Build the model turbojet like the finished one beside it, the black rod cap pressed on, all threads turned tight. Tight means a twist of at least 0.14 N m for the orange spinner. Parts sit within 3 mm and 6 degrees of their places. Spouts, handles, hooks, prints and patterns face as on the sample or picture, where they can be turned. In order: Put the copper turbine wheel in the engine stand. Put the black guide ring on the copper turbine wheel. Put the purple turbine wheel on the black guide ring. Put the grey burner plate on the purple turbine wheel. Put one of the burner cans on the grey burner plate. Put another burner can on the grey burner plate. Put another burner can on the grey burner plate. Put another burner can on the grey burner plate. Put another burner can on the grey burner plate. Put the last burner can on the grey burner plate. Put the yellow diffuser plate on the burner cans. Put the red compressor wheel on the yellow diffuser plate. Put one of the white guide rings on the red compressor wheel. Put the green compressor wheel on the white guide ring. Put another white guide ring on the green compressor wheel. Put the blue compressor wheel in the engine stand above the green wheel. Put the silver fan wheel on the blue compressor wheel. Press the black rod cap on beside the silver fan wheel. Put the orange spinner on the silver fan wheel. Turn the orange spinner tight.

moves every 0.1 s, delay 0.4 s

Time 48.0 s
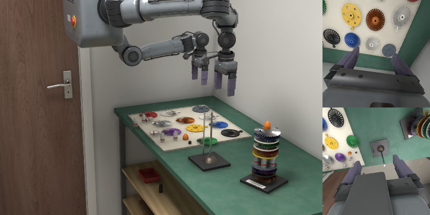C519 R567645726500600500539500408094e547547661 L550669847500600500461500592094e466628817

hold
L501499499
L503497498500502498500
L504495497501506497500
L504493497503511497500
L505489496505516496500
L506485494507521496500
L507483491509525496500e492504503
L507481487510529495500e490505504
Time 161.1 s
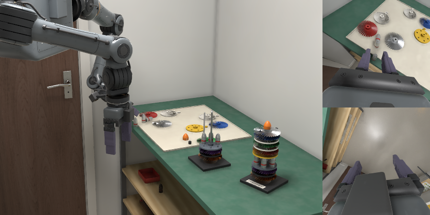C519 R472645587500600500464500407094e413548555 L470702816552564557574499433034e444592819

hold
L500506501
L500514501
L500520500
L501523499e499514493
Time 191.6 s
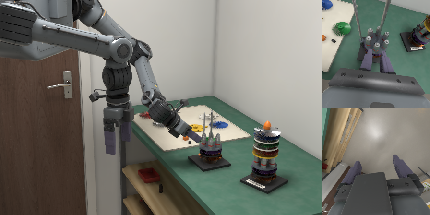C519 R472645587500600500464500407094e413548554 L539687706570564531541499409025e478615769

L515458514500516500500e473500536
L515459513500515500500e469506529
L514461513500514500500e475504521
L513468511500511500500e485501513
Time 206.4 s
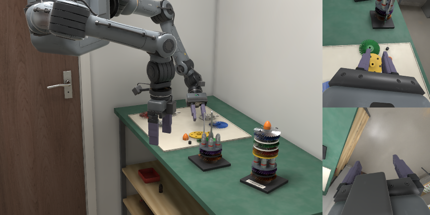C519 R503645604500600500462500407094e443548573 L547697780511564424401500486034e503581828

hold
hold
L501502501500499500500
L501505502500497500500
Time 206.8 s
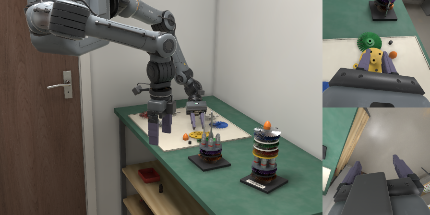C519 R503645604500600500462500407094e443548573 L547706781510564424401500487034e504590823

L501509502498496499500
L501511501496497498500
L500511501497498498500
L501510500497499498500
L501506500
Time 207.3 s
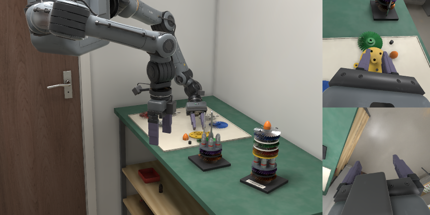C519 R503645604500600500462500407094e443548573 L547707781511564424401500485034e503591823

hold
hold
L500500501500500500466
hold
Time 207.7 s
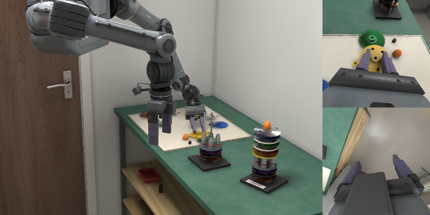C519 R503645604500600500462500407094e443548573 L548712782516560422402502482034e500600820

hold
hold
hold
hold
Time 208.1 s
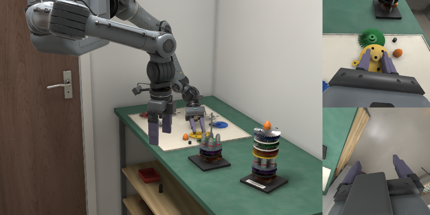C519 R503645604500600500462500407094e443548573 L548712782516560421402502482034e500601820

hold
hold
L500499500
L500495500501500500500
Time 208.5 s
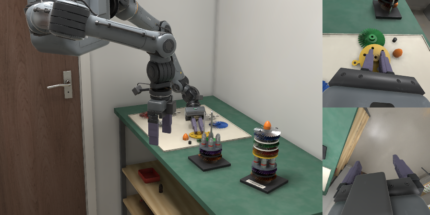C519 R503645604500600500462500407094e443548573 L547712782516560421402502482020e500601820

L500490500502500501500
L501486500502500501500
L500484500503500502500
L500485500503500502500
L500488500502501501500
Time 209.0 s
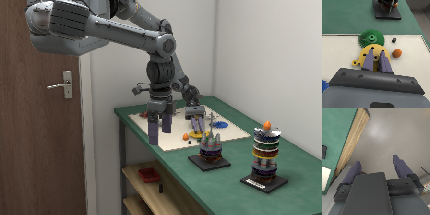C519 R503645604500600500462500407094e443548573 L547711782516560422402502482019e500599821

L499493500
hold
hold
hold
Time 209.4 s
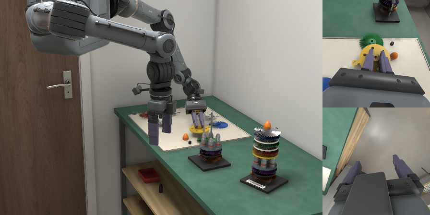C519 R503645604500600500462500407094e443548573 L548705782514564424402500482019e502589825

L500492499
L501482498500499500500
L502468494500498500500
L502458487500496500500
L503456476500494500500
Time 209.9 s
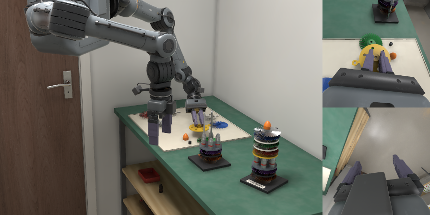C519 R503645604500600500462500407094e443548573 L547703782514564424402500482019e503587826

L503459467500492501500
L504463461500490501500
L504467459499488500500
L503469457499486500500
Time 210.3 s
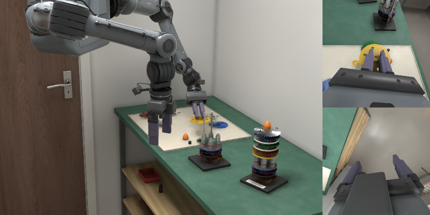C519 R503645604500600500462500407094e443548573 L548691779517564425402501478019e499575832

L502469457500484500500
L501471460500483500500
L499474462499482499500
L497479466499482499500
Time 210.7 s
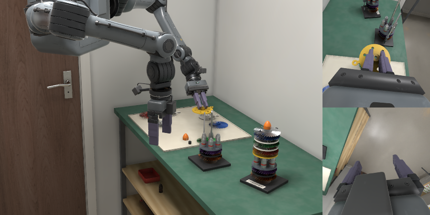C519 R503645604500600500462500407094e443548573 L550674763528565429407500464019e493567838

L495483471500481500500
L493485475500481500500e519508488
L492487478500481500500e522511484
L493489480500482500500
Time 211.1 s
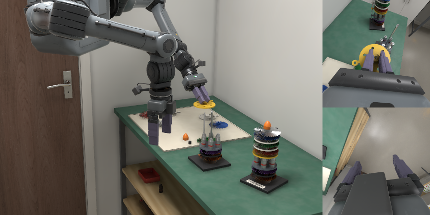C519 R503645604500600500462500407094e443548573 L550661745545564438419500441019e493566838

L491492481501482500500
L491490481500482499500
L491490482500482500500
L493494486500486500500e532520458
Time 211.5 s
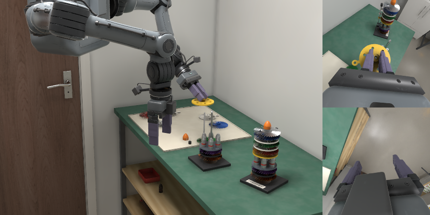C519 R503645604500600500462500407094e443548573 L548654733561564453439500421019e500570833

L494497490500491500500e535507454
L495498491500493501500e543489442
L498497494501493500500e544471434
L501496495501494499500e526468460
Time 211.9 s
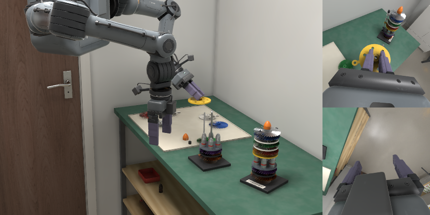C519 R503645604500600500462500407094e443548573 L543650724571564471463499407019e511580821

L500495496501492499500e508481490
L494493491501487499500e505500485
L491491485500484500500e508513469
L491497484500485500500e506520468
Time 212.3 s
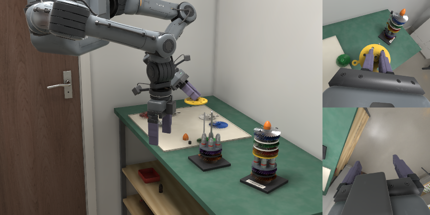C519 R503645604500600500462500407094e443548573 L540649720573565479474498403019e529576797

L493503489500488500500e501521477
L496510493500493500500e498519489
L498514497500497500500e496516498
L499509499
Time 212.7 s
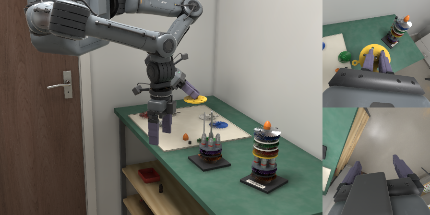C519 R503645604500600500462500407094e443548573 L539646716576564493492500400019e533574787

hold
hold
L501500501
L506500501e496505510
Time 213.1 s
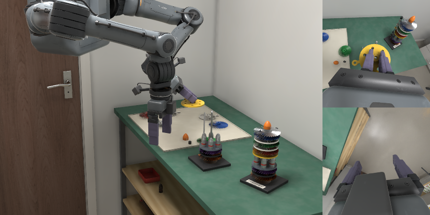C519 R503645604500600500462500407094e443548573 L536650712577564503504500400019e533582781

L514500500e492510517
L527500501
L537500501
L536501501
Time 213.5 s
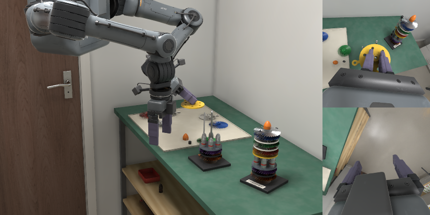C519 R503645604500600500462500407094e443548573 L536650712577564503504500400019e533582782

L530502501
L520505501
L509508500
L503506500
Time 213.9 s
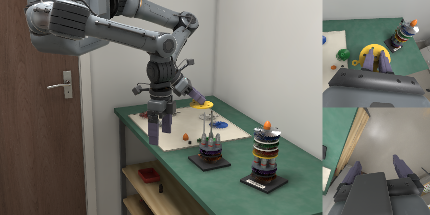C519 R503645604500600500462500407094e443548573 L547650713576564503504500400019e528589790

L500502500
hold
hold
L500501500
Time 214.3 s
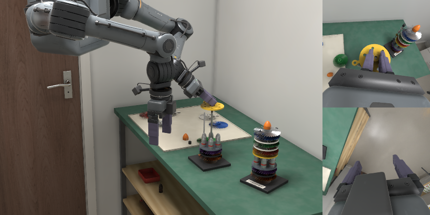C519 R503645604500600500462500407094e443548573 L556653713577564503504500400019e523596794

L500503499500500501500
L500505499500500502500
L500505499500500503500
L501505500
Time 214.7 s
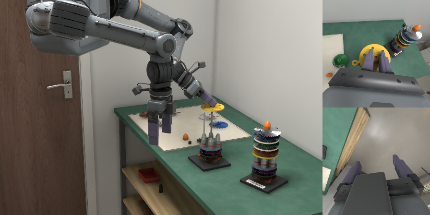C519 R503645604500600500462500407094e443548573 L556653713577564503504500400019e523596794

L500505501500500501500
L500505500500500501500
L500505499500500503500
L501506499500500505500
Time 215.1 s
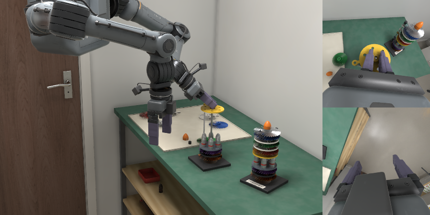C519 R503645604500600500462500407094e443548573 L556655713574567503504500400019e520600795

L502505500499500505500
L502505500499500503500
L502505500
L500500500
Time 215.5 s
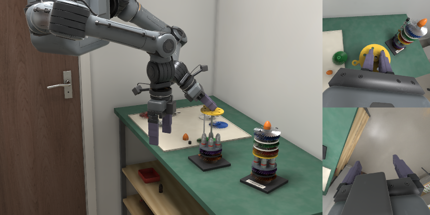C519 R503645604500600500462500407094e443548573 L556657713572569503504500400019e517605795

hold
hold
hold
hold
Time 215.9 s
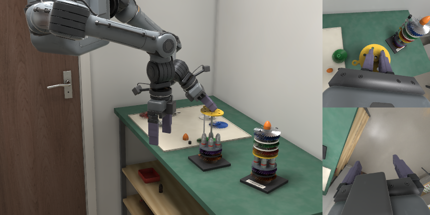C519 R503645604500600500462500407094e443548573 L556658713569572503504500400019e510611796

hold
L500497498500500496500
L500496499500500492500
L501496500
L501498500
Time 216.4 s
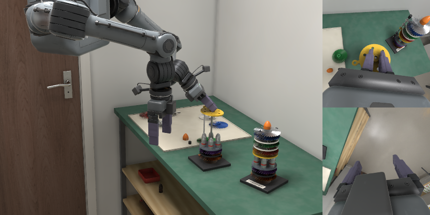C519 R503645604500600500462500407094e443548573 L556658713569572503504500400019e511611796

hold
L501499500500500499500
hold
hold
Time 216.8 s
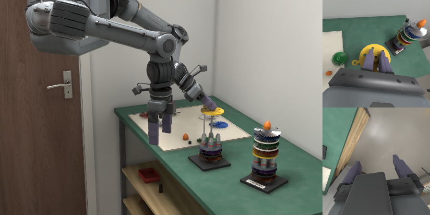C519 R503645604500600500462500407094e443548573 L556657713574568503504500400019e518603795

hold
L501501500497500500500
L501502501495500500500
L501504501495500499500
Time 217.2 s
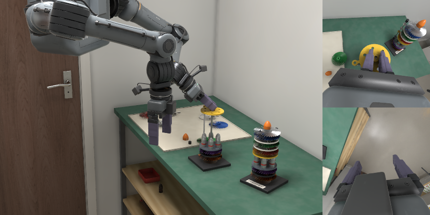C519 R503645604500600500462500407094e443548573 L556657713574567503504500400019e519602795

L501504501496500499500
L501504501
L501505500500500500500
L500500500500500500500
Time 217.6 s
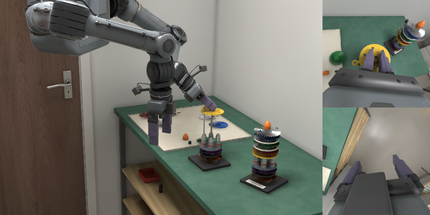C519 R503645604500600500462500407094e443548573 L556658713574567500504495400019e517604797

L501500501
hold
hold
hold
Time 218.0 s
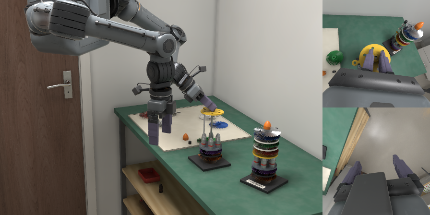C519 R503645604500600500462500407094e443548573 L556658713575566498504492400019e516604798

hold
L501500501501500500500
L501499501505500500500
L502498501509500500500
L502498501507500500500
hold
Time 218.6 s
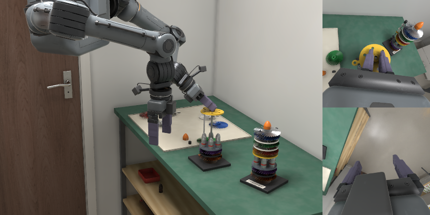C519 R503645604500600500462500407094e443548573 L556658713574567497504492400019e515604798

hold
L502499501
L502500500500500503500
L503502501500500505500
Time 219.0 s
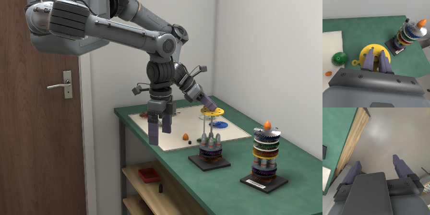C519 R503645604500600500462500407094e443548573 L556658713574567503504500400019e518602796

L503504501500500505500
L504505501500499503500
L503504502
L503504501501500499500
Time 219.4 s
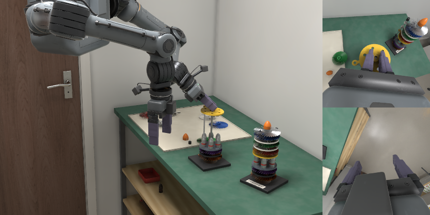C519 R503645604500600500462500407094e443548573 L556658713572570503504500400019e516605796

L501505500501500497500
L500505500500500495500
L502505501500500495500
L502505501500500496500
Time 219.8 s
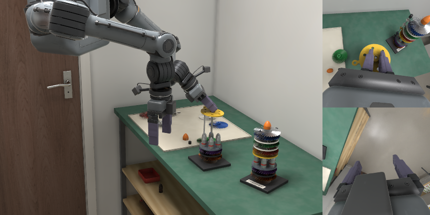C519 R503645604500600500462500407094e443548573 L557659713569572503504500400019e510612797

L502505502
L502505502
L502506502
L502506502
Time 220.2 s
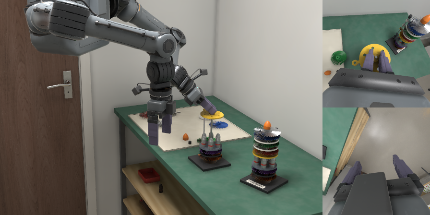C519 R503645604500600500462500407094e443548573 L556661713573568503504501400019e516606795

L502506502
L502506502
L502505502
L502505502
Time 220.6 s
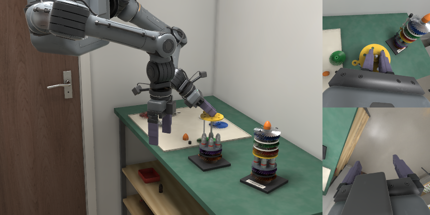C519 R503645604500600500462500407094e443548573 L556664713574567503504500400019e517605795

hold
hold
hold
L502506502
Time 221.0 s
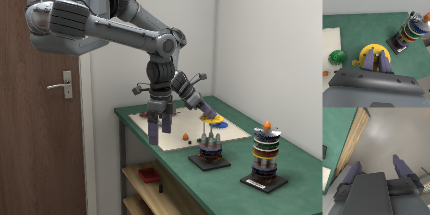C519 R503645604500600500462500407094e443548573 L556666713574567503504500400019e516606794

L502513502
L502521502
L502526502
L502527502e489515495
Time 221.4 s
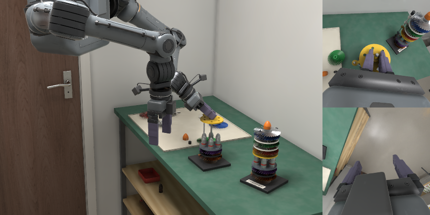C519 R503645604500600500462500407094e443548573 L556667713574567503504500400019e516606794

L502525502
L502518502
L502511502
L502507502
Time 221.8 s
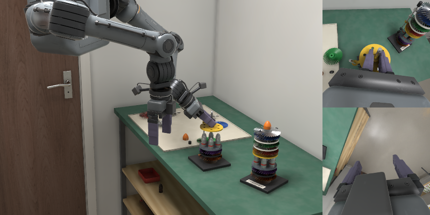C519 R503645604500600500462500407094e443548573 L556676713574567503504500400019e513610793

L502506502
hold
hold
L502500503501499500500
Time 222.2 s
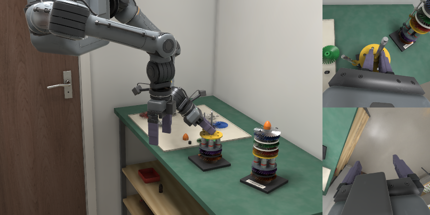C519 R503645604500600500462500407094e443548573 L556683713574567503504500400019e510615792

L502499503501498500500
hold
L502501503500501500500
L502502502500502500500
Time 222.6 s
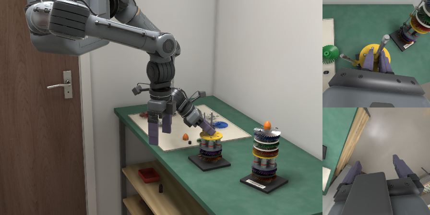C519 R503645604500600500462500407094e443548573 L556684713574567503504500400019e509615791

L501503502501502500500
L502503502501500500500
L502503502
L502503502501499500500
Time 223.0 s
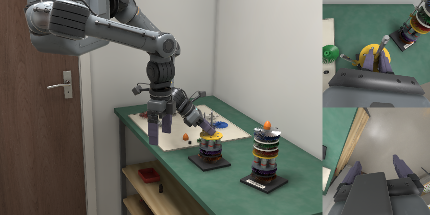C519 R503645604500600500462500407094e443548573 L556684713574567502503500400019e509615791

hold
hold
L502500502500501500500
L501498502
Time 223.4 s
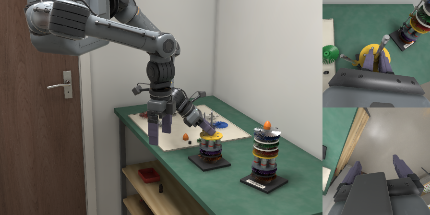C519 R503645604500600500462500407094e443548573 L556684713574567503503500400019e509615792

L502499502
L502501502501499500500
L503503502501498500500
L503503503501497500500
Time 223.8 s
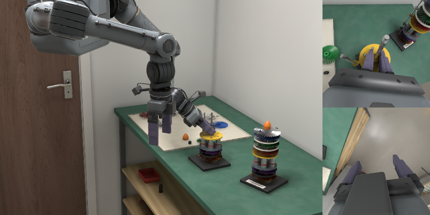C519 R503645604500600500462500407094e443548573 L556684713574567502503500400019e509615792

L502503503501499500500
L502503503500501500500
hold
L502502502
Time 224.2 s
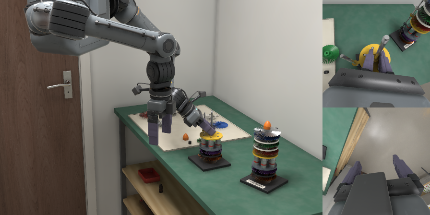C519 R503645604500600500462500407094e443548573 L556684713574567504505500400019e509615791

hold
hold
L502500503
L502498503
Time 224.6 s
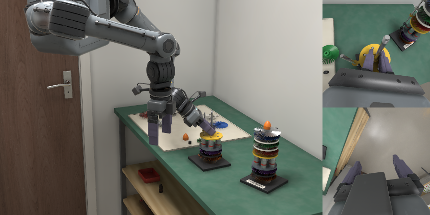C519 R503645604500600500462500407094e443548573 L556684713574567503504500400019e509615792

L501499502501501500500
L501501502
L502503502
L502503502501499499500
L502503502501498499500
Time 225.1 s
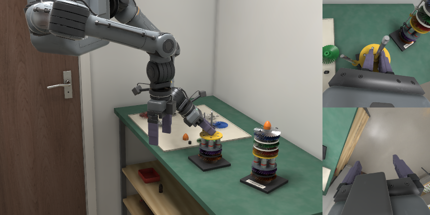C519 R503645604500600500462500407094e443548573 L556683713574568503503500400019e509615792

L502503503500498500500
hold
L502503502501501500500
hold
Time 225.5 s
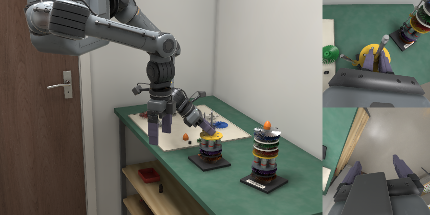C519 R503645604500600500462500407094e443548573 L556684713574567503504501400019e510615791

hold
hold
L502500502
L502498502
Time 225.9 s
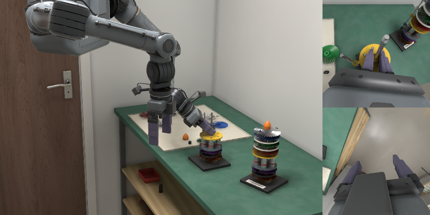C519 R503645604500600500462500407094e443548573 L556684713574567503504500400019e510615791

L502499502500499500500
L502501503500498500500
L502503503
L501503503501501499500
L501503502501502500500
hold
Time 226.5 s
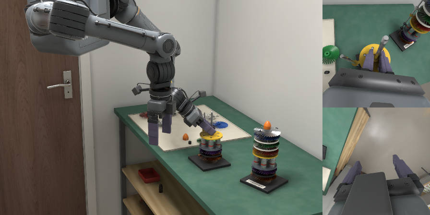C519 R503645604500600500462500407094e443548573 L556683713574567503504500400019e510615791

hold
L502503502501499500500
hold
hold
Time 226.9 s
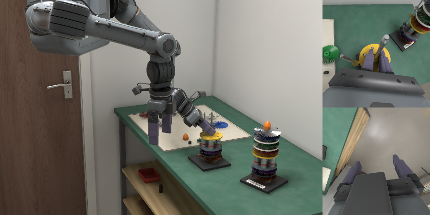C519 R503645604500600500462500407094e443548573 L556684713574567503503500400019e509615792

L500500500500500500500
hold
hold
hold
